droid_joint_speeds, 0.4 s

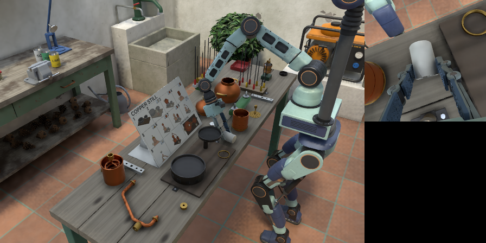R joints 3 58 35 100 -16 57 44, 348 219 794, -51 7 -86, 13 99 1, 44. Torso joints 352. Base. Camera -184 1437 1787, 45 -69 -57, -84 -54 -2

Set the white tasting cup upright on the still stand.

[-0.14, -0.52, 0.02, 0.36, -0.04, -0.12, 0.45, 0.75, -0.002, 0.000, 0.000, 0.000]
